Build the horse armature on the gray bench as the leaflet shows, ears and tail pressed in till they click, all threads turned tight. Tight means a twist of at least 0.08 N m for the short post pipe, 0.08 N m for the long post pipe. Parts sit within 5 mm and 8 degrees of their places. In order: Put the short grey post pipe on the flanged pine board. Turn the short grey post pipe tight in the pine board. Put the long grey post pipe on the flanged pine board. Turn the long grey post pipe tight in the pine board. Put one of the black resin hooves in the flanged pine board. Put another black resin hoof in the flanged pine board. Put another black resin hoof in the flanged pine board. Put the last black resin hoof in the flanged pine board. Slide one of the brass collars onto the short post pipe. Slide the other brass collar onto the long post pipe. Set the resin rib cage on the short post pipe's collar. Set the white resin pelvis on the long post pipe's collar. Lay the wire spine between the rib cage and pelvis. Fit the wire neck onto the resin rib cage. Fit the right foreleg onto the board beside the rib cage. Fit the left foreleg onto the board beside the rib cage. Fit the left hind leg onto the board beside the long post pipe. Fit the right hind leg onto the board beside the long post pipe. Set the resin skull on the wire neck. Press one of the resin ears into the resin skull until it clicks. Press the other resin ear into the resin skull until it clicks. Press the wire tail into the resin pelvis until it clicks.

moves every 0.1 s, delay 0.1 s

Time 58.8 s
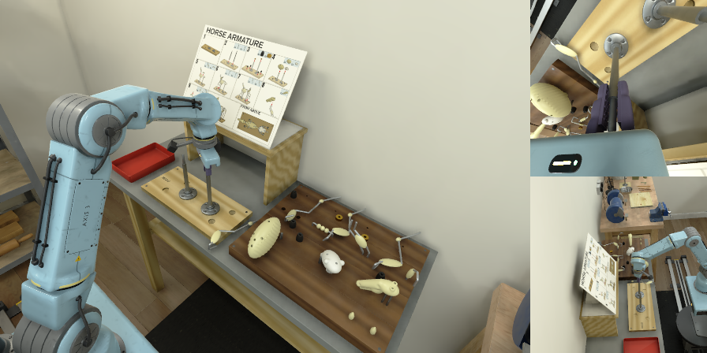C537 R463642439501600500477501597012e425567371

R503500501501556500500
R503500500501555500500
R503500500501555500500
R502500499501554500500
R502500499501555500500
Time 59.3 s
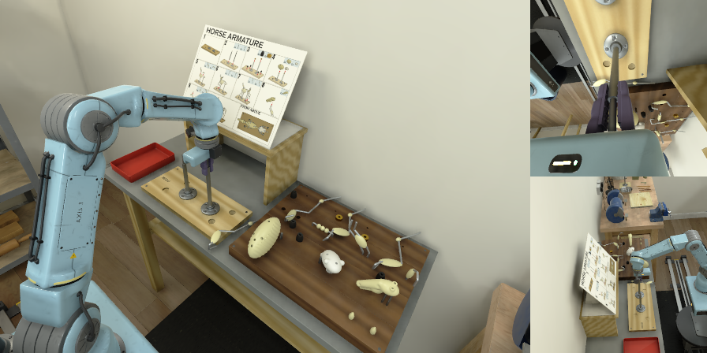C537 R464642438500600499566500575012e421568374

R501500499501554500500
R500500498501552499500
R500500499501534499500
R500500501501512499500
hold
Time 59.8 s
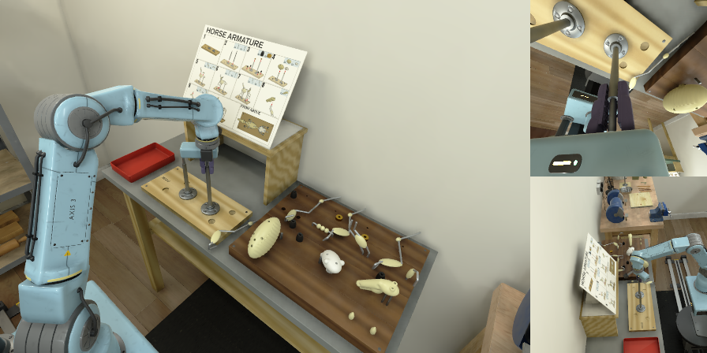C537 R465642437500600499600500503012e416569377

hold
R501500501501500499510
R501500501501496499508
R502500503501477500500
R501500504500456500500
R500500504500446500500
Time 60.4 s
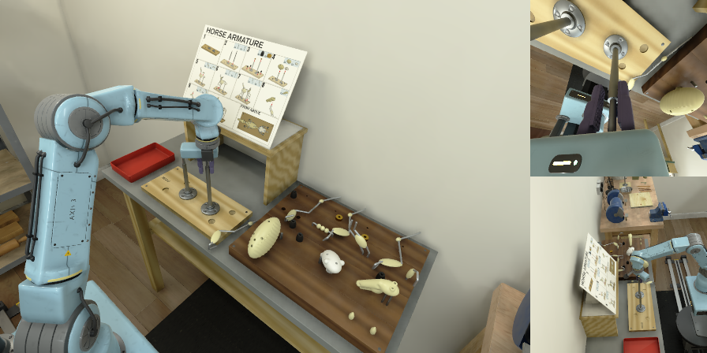C537 R465642438500600500599500517020e417569377

R498500503500445500500
R497500503500445500500
R496500503500446500500
R496500501500446500500
R496500500500445500500
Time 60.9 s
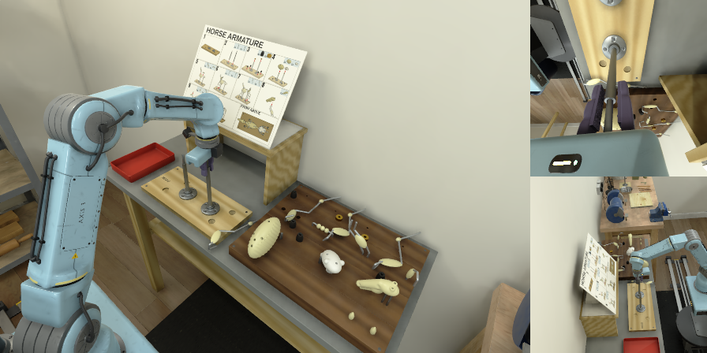C537 R464642440500600500526500596020e424568373

R496500500499446499500
R495500499500446499500
R496500498500445500500
R497500497500445500500
R497500497500445500500
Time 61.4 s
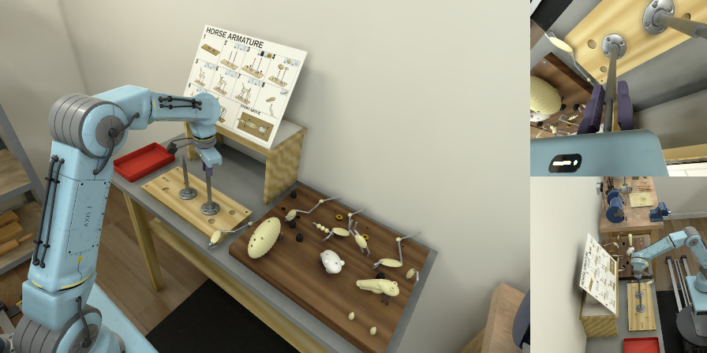C537 R462642439500600500439500579020e428567370

R497500496500446500500
R499500496500447500500
R500500496500447500500
R500500496500449500500
R501500496500448499500
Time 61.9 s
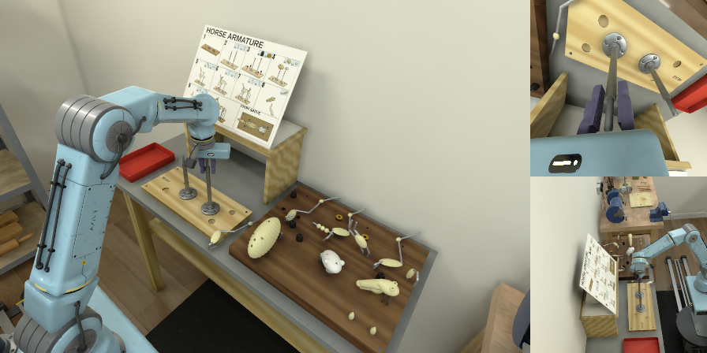C537 R461642437500600499402500479020e433566366

R502500496500447499500
R503500496500447500500
R503500497500449500500
R504500498500449500500e506501496
R504500499500448500500
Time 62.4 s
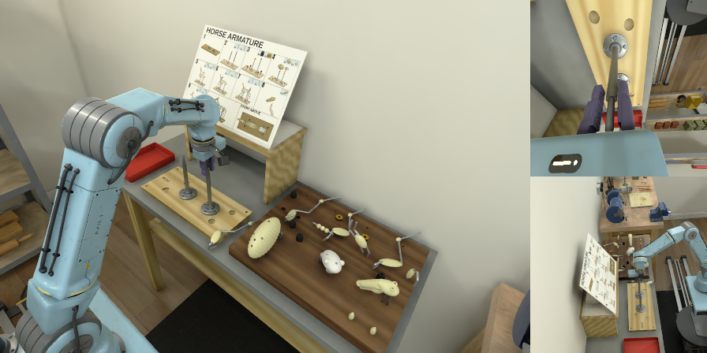C537 R462642435501600499464500407020e438566363

R504500500500449500500
R503500500500460500493
R501500502500481501500
R500500503500495501480
hold
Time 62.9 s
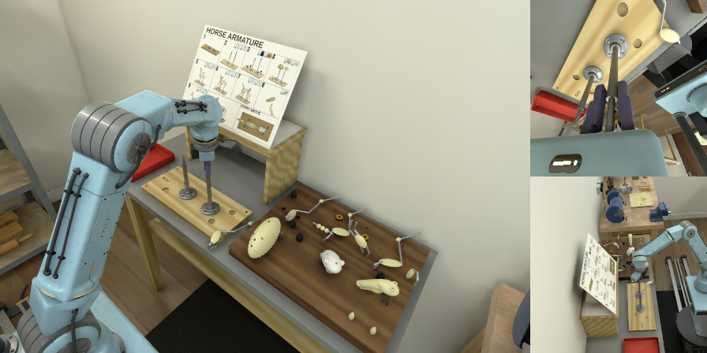C537 R464642436501600499529499404014e441567362

hold
hold
R499500501501512500500
R498500501500533500500
R498500501500548500500
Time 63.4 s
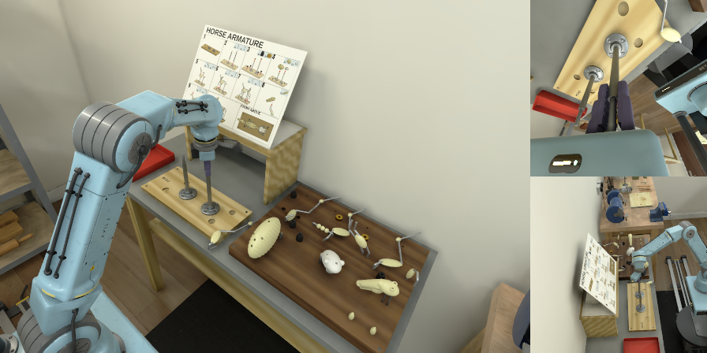C537 R464642436501600499515499401012e440567363

R498500502500551500500
R498500502500553500500
R498500503500553500500
R498500503500552500500
R499500503500552500500
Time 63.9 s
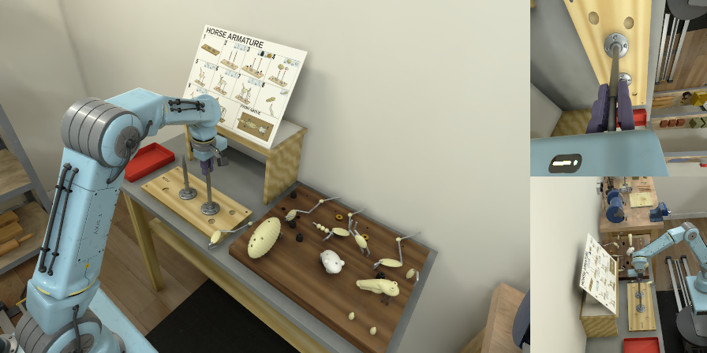C537 R462642436500600499427500431012e435566365

R499500504500553500500
R499500504500553500500
R500500504500553500500
R501500504500552500500
R501500503500553500500
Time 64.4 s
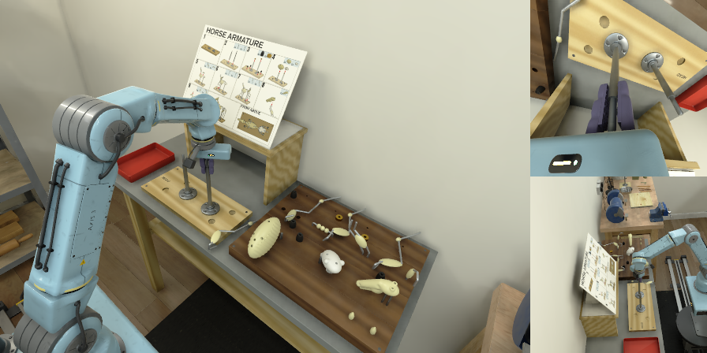C537 R462642438501600500403501523012e430567368

R501500503500553501500
R502500503500555501500
R502500503500555500500
R502500502500554500500
R503500501501555500500
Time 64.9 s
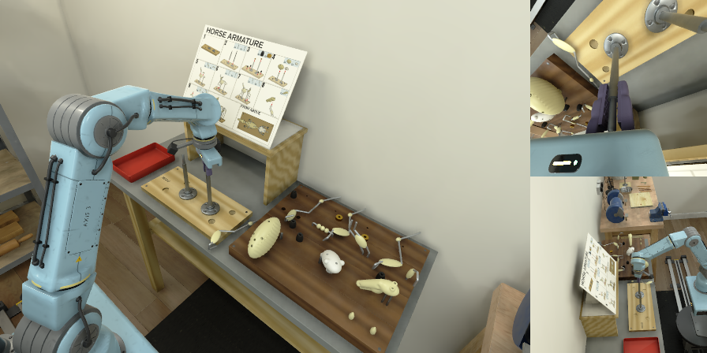C537 R463642439501600499459501591012e426567371

R503500501501555500500
R502500501501556500500
R502500500501554500500
R502500500501554500500
R501500499501555500500
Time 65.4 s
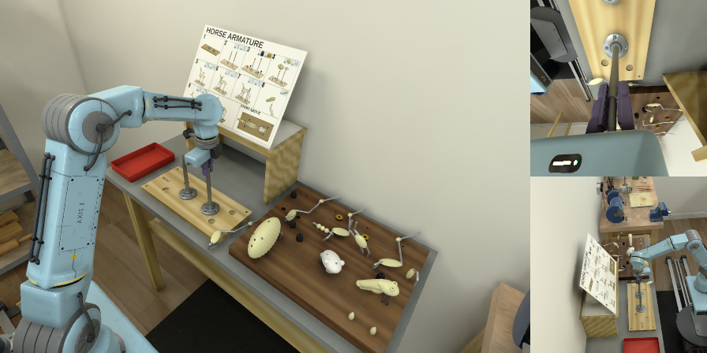C537 R464642438501600499557500582012e421568374

R501500498501555500500
R501500497501553499500
R500500498501534499500
R499500499501514500500
hold
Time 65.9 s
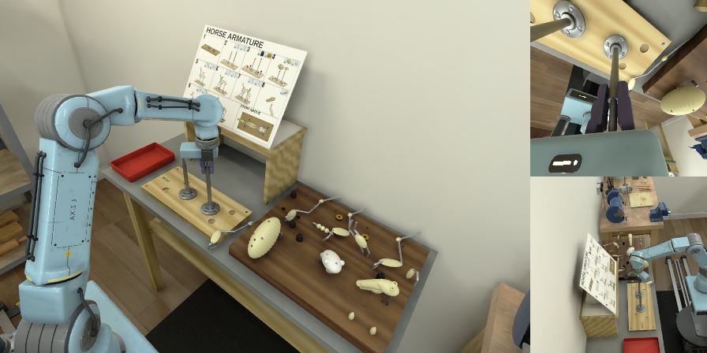C537 R465642438501600500600499505012e416570377

hold
R501500499500499499510
R501500500500496499509
R502500501500477500500
R501501503500456500500
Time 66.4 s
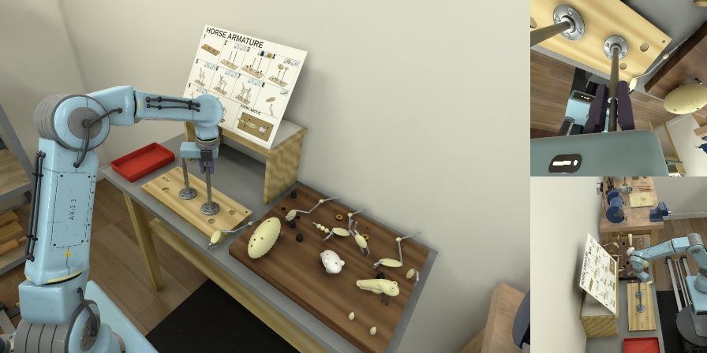C537 R465642438501600500600499505020e416570377

R500501504500447500500
R498500504499445500500
R497500503499446500500
R496500502500446500492
R497499500500461500500
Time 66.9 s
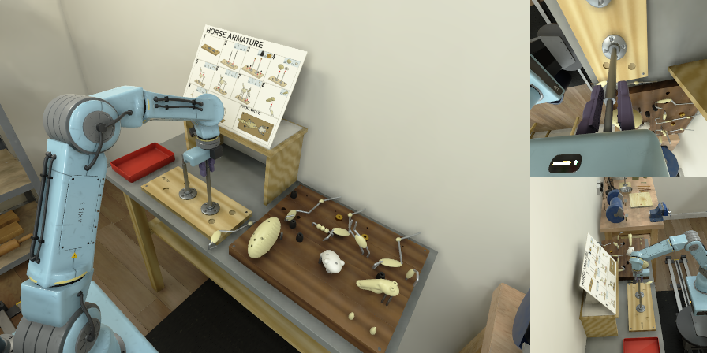C537 R464642440500600500545500589021e423568374

R498500498500485500481
R500500499
R501500501500500500500
hold
hold
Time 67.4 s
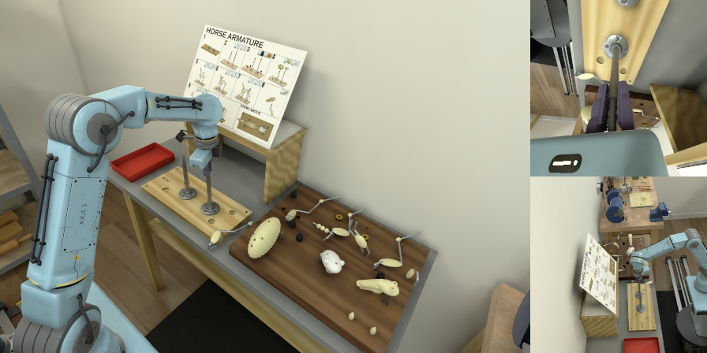C537 R464642439500600500522500597012e424568373

R501500500501517499500
R502500500501540499500
R502500499500552500500
R502500499501556500500
R502500498501555500500
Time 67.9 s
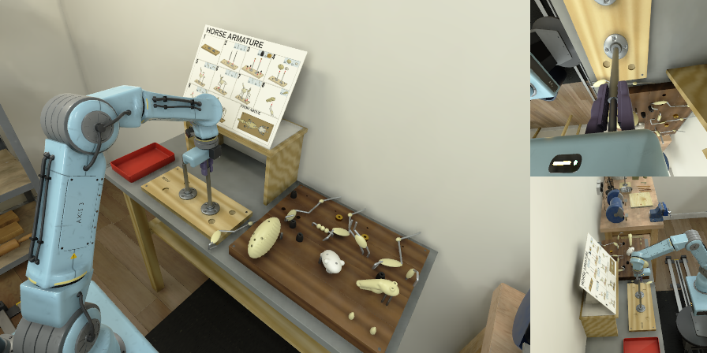C537 R464642439501600499565500576013e421568374

R501500497501555500500
R501500497501545499500
R500500498501523499500
hold
R499500500500501500500
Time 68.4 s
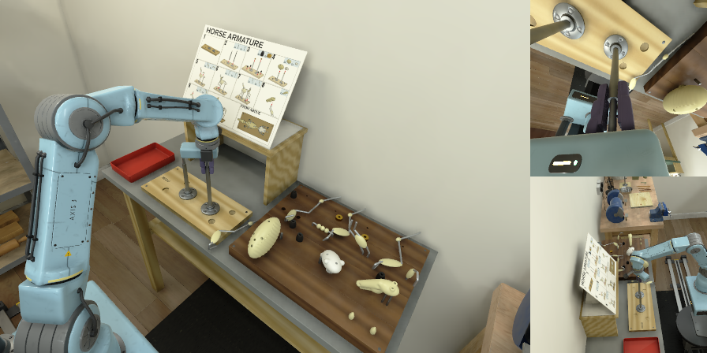C537 R465642438501600500600499503012e416569377

hold
hold
R501500500500500500510
R501500500500496500509
R501501502500476499500
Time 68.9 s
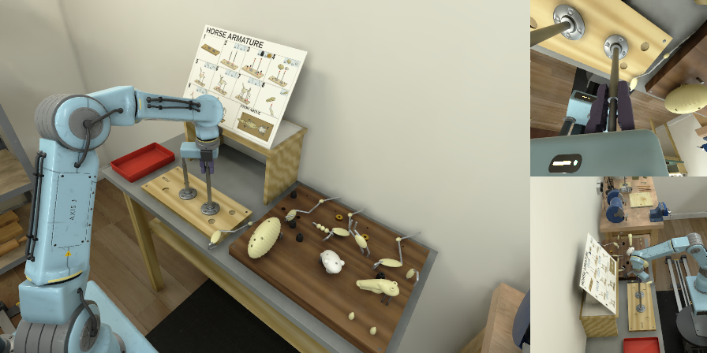C537 R465642438500600500600500503018e416569377

R501500504500456499500
R500500504500447500500
R499500503500446500500
R497500503499445500500
R496500503499446500492
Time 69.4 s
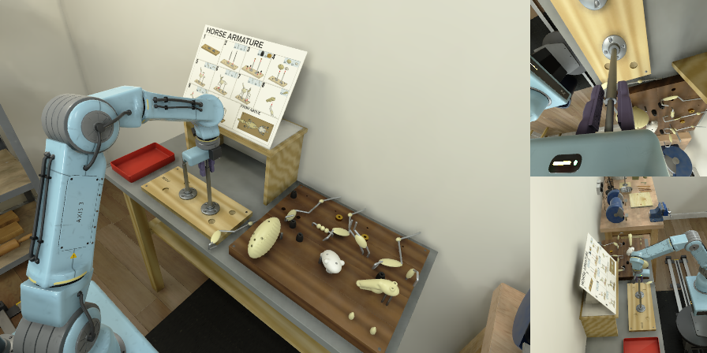C537 R465642439501600500563499578021e421569375

R497500501500462500500
R499500497500485500479
R500500498
hold
hold
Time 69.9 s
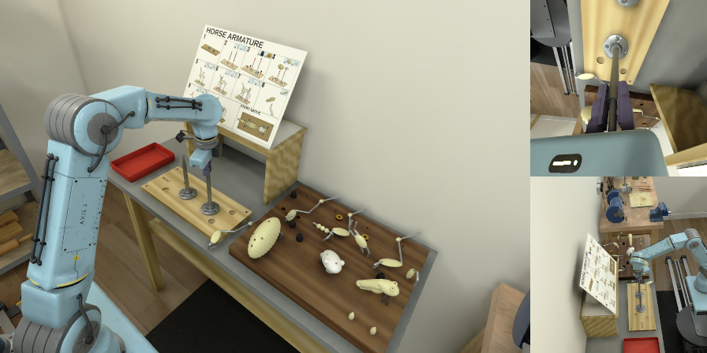C537 R463642439500600500522500597012e424568373

hold
R502500500501517500500
R503500500501539500500
R502500499500552500500
R501500499501555500500
R502500498501556500500
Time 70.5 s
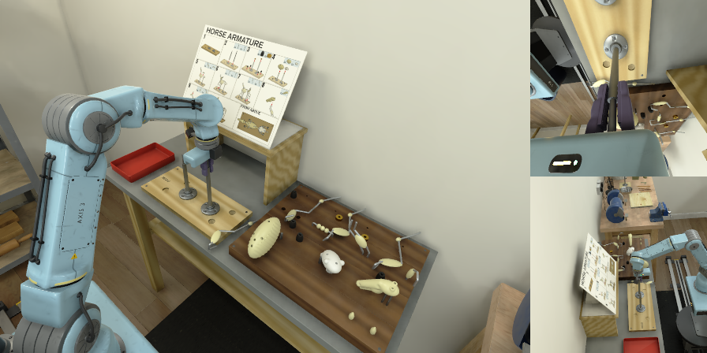C537 R464642439500600500565500576013e422568374

R502500497501556499500
R500500497501544499500
R500500499501523500500
hold
hold
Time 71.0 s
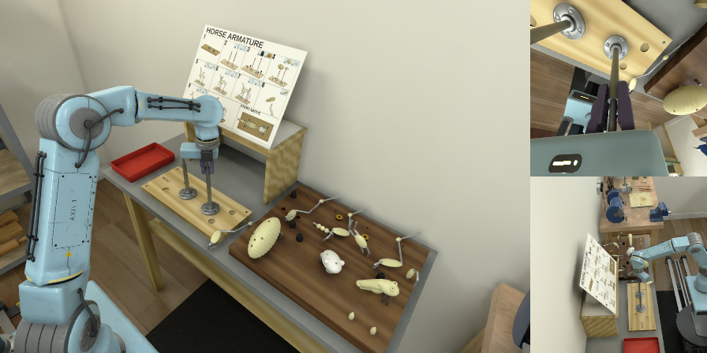C537 R465642438500600500600500504012e417569377

R499500500500500499515
hold
hold
hold
R499499500
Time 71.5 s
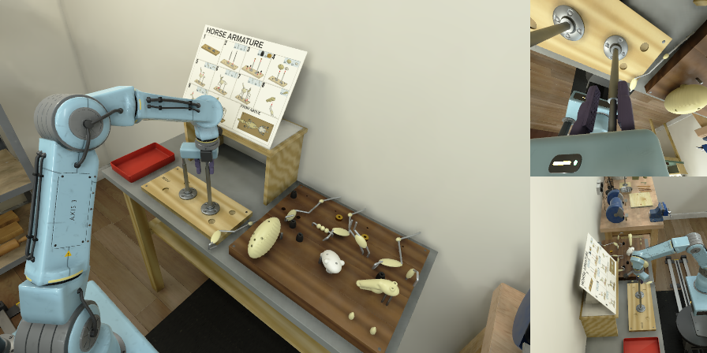C537 R465642438501600500600499503027e416569376

R500494500
R501487500
R502476500
R501466500
R501466499500499500500
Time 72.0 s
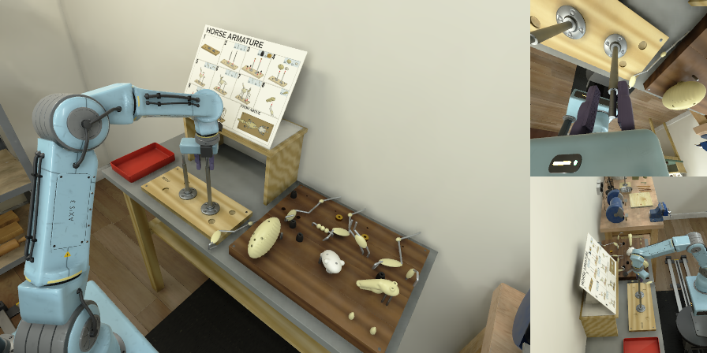C537 R466635438501600500600499503027e416568374

R503472499500497500500
R510483498500490500500
R516491495501483500500
R523497493502476500500
R526501493502472499500
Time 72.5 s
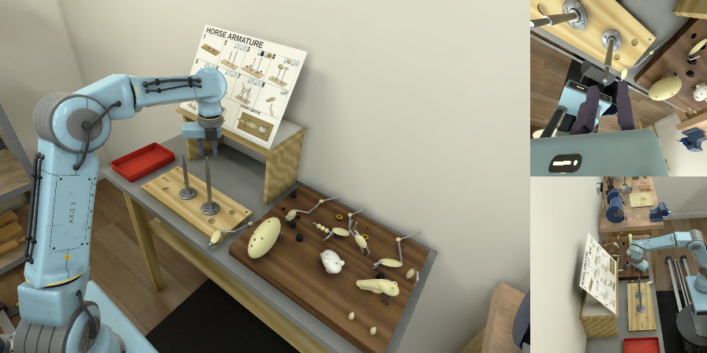C537 R471624436501600502598499522027e421567372

R528504494502470499500
R528504495502469499500
R528505496502469498500
R527506496502468498500
R526505496503469498500
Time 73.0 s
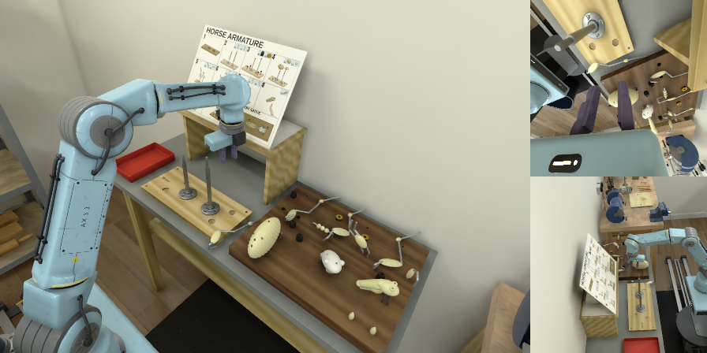C537 R486626434500600506569495572027e432569372

R527505496503469498500
R527506496502469497500
R527506496502469497500
R527505496503469496500
R526505496503470496500
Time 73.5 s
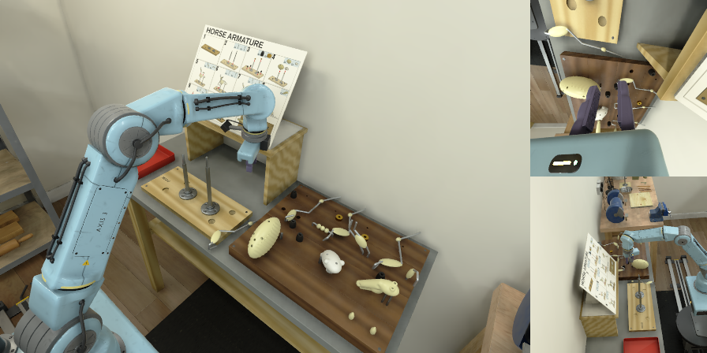C537 R499628433499599510522490597027e442572371

R525506498503469496500
R525509499502469496500
R523512503502470495500
R521515506503470495500
R519517509503470495500
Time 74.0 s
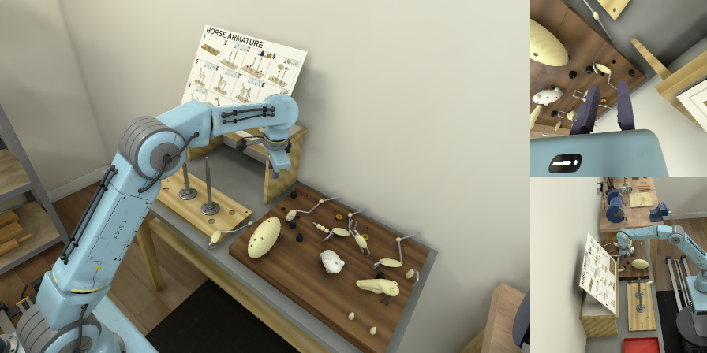C537 R513633433499599515464486592027e454578371

R518518510503469495500
R517519511503469494500
R518519511503470494503
R517520512503470493500
R516523514503470493504
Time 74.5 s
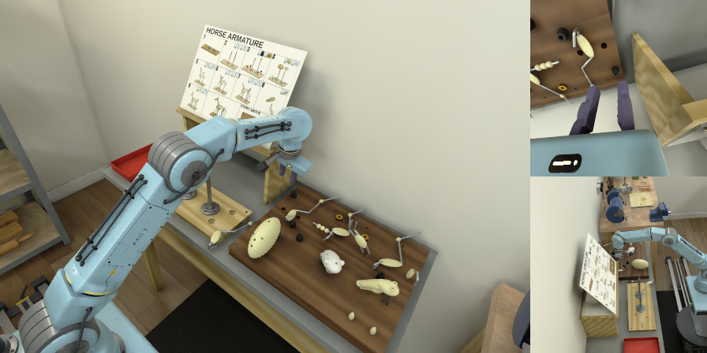C537 R523642439498598519418487556029e465588373

R514525517503470493500
R512528520503471493503
R510531520503473493500
R507530518503478494500
R504528512502486496500
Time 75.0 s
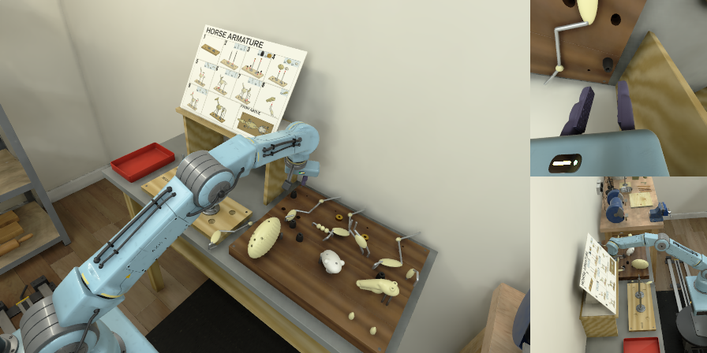C537 R530658450498597524400498498036e476604379

R502524506501493498500
R500513502
hold
R500500500
hold
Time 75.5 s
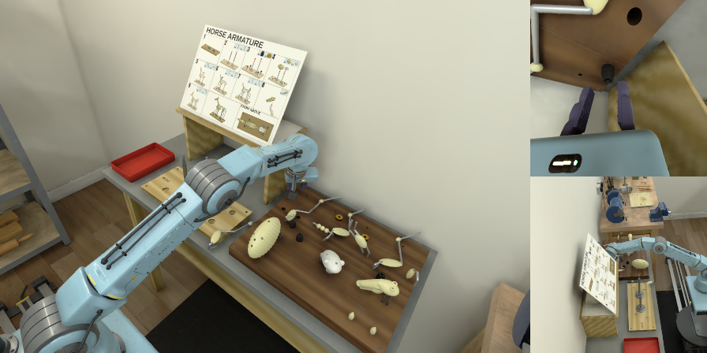C537 R531667452498597525401501488036e477607380

R500501500
R501508501
R502515502500501500492
R503517502
R503513501
R502509500
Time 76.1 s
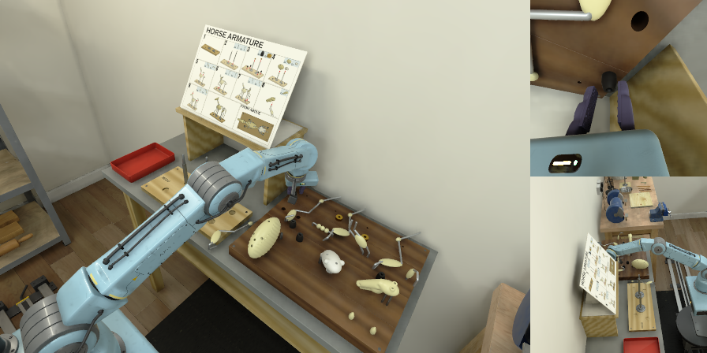C537 R531672453498597525401500489028e478610381

hold
R500500500
R500499500500500499471
hold
hold
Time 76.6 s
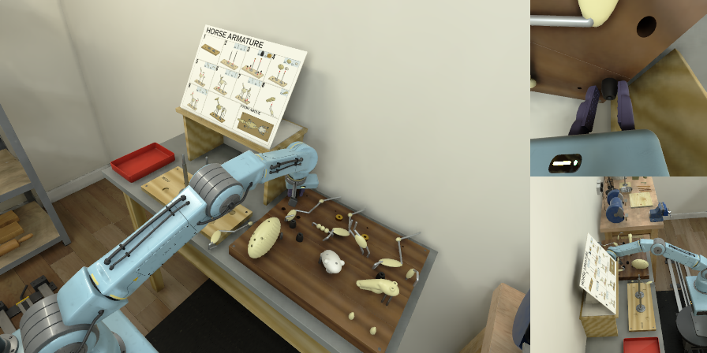C537 R532674453498597525401501489028e479611381

hold
hold
hold
hold
hold
R500491500
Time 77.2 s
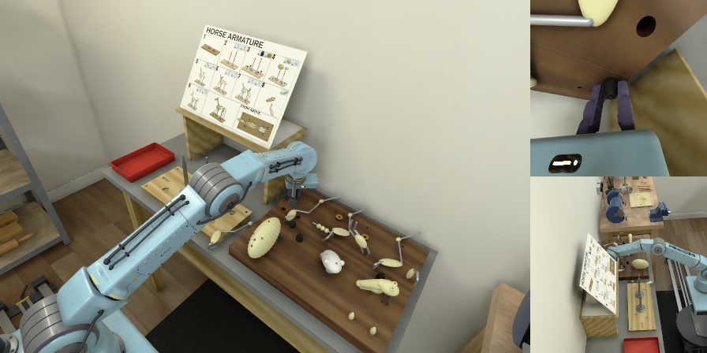C537 R532674453499597525401501489021e479610381

R501483500
R503481497
R506486495
R508492492
R507496490
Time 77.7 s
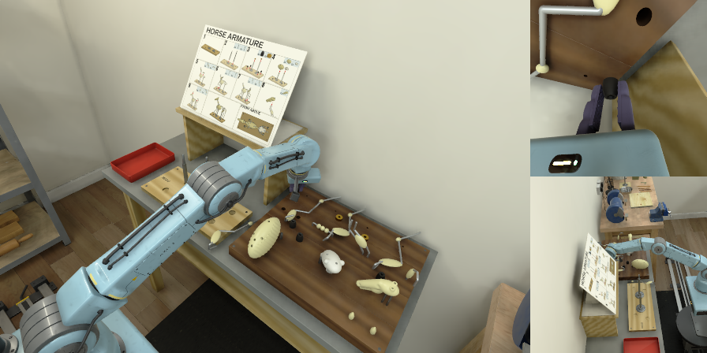C537 R533667452499597525401501489021e478609381

R501494486
R492488483
R481480477500501501500
R473475470500502501500
R467470465500502500500
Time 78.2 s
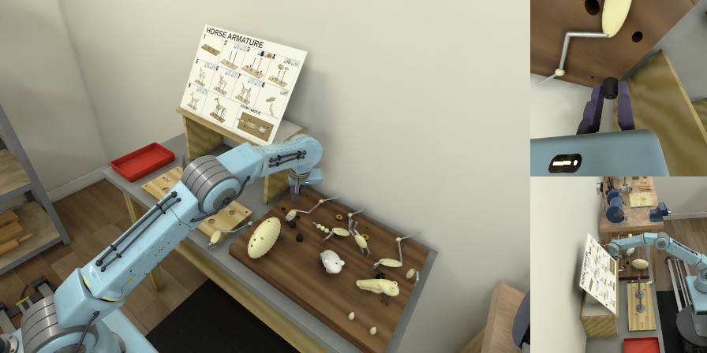C537 R531662443498597525401501490021e476599373

R463468464500503500500
R459470469499507501500
R457475475499511501500
R453481485500518500500
R451485493500524500500
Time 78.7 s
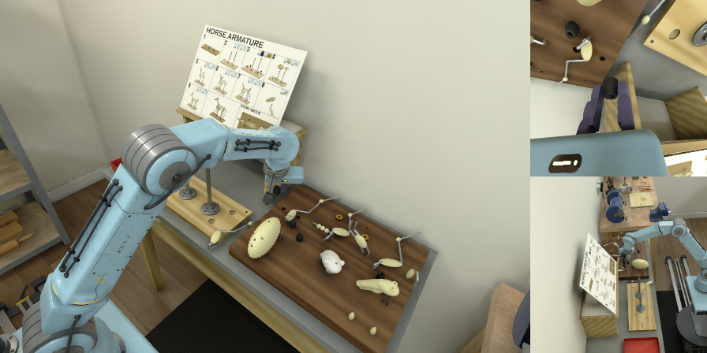C537 R509645424502597526400501505021e452569355

R450490502499527501500
R453495507499529501500
R456498511500530500500
R457499512500529500500
R458500513500529501500
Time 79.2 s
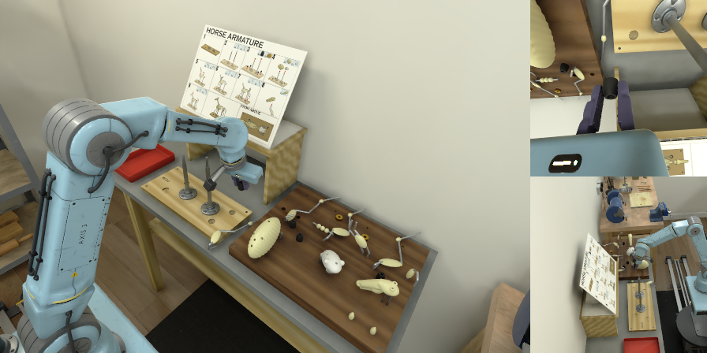C537 R483641425515596522416501555021e431561353

R459501513500529501500
R459500512500529500500
R456501512500530500500
R456500512500530500500
R456500513500531501500
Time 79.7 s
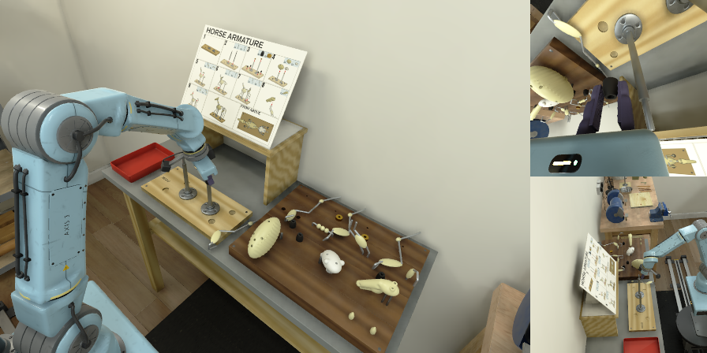C537 R462642430524596512453500588021e421560356

R453501513500532501500
R454501512500531501500
R455501513500531500500
R456504515500532500500
R461507518500530501500
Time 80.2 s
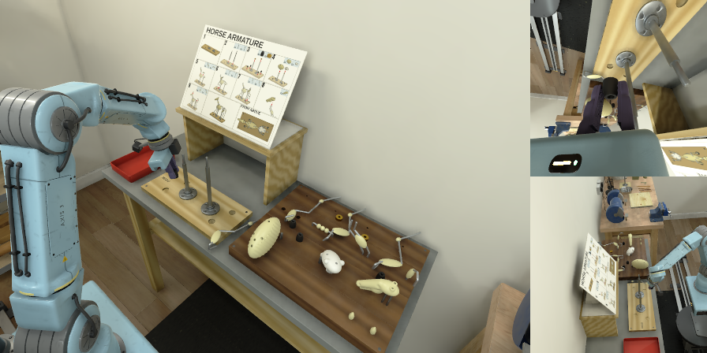C537 R438642436527596498510500600021e411562363

R469510521500527501500
R480515524500522501500
R492521527500517500500
R505526531500512500500
R517531534501508500500
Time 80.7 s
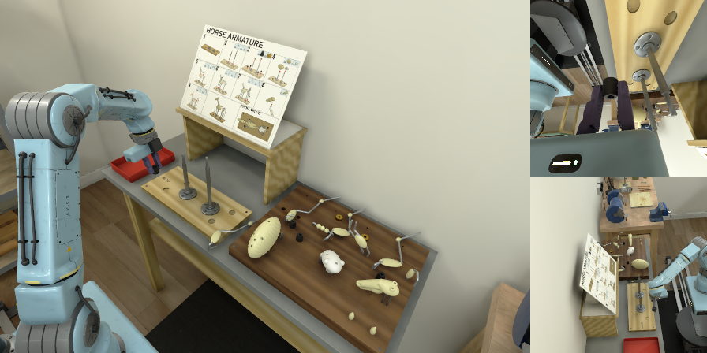C537 R423650449522596485556500583021e405574384

R525534536501504500500
R529535537501502500500
R528534534
R523530527501500500500
R516526519
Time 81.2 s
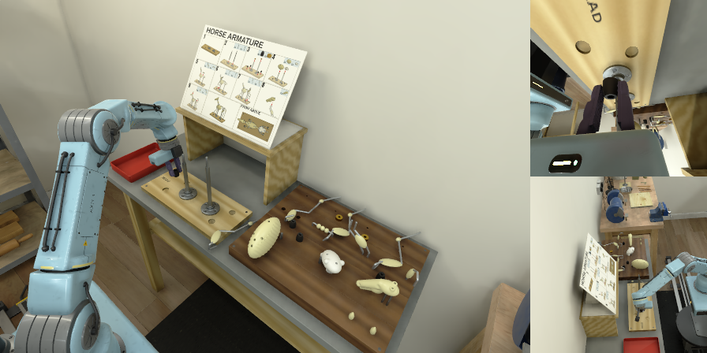C537 R434666467521596484562500579021e410589400

R509524510500500500500
R504517504
R502508501
hold
R500500500
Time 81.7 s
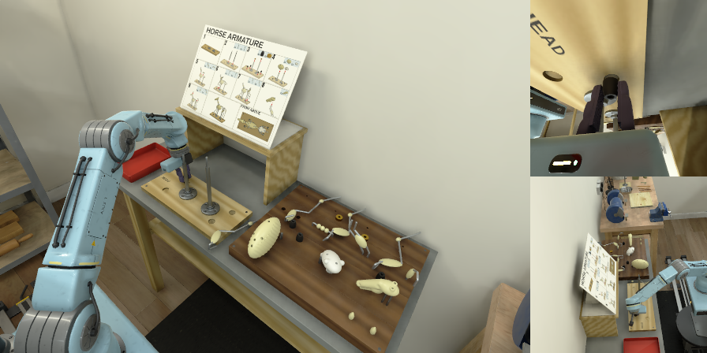C537 R438677473521596484562500578021e412598407

hold
R500501500
R501502499
R502504498
R502504499
R501504499
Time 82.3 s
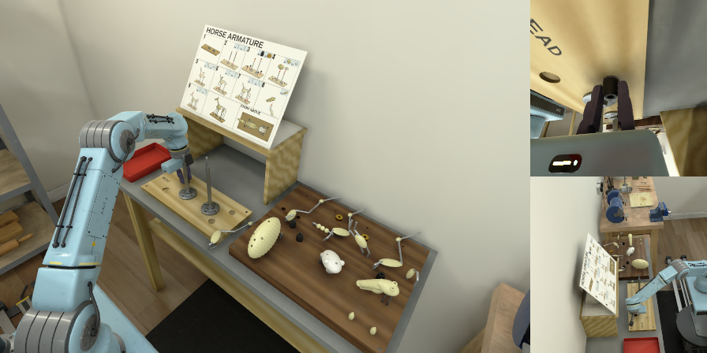C537 R439678472521596484562500579021e413598407

R500504500500500501500
R500505500
R500500500500500500500
hold
hold
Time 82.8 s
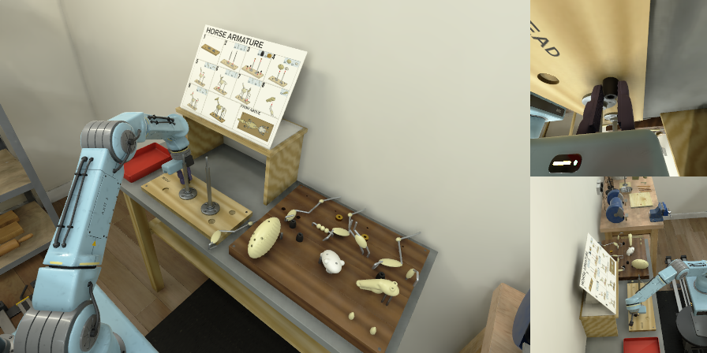C537 R439678472520597484562500579021e413599407

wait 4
R500501500
R500502500
R500503500
hold
hold
hold
R500502500
R499502500
hold
R500502501
R501502501
R502502500
R501502498
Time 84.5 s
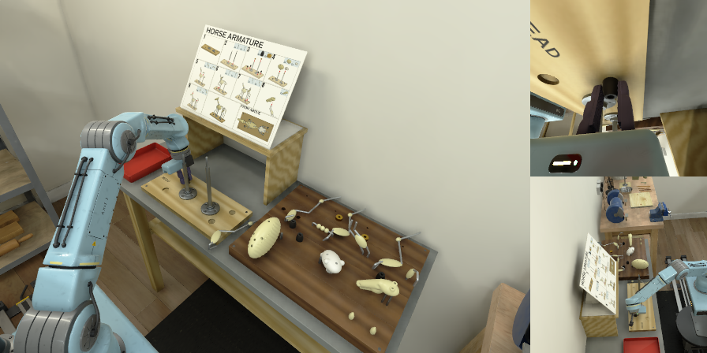C537 R439678472520597484562500579021e413599407

hold
R500502499
R500501500
R500501500
R500502500
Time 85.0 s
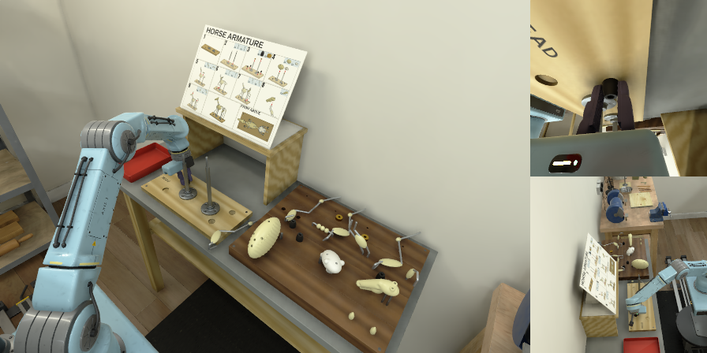C537 R439679472520597484562500579021e413599407

R500502500
R500502500
R500502500
R500503500
R500504500
hold
R500503500
hold
R500502500499500500500
hold
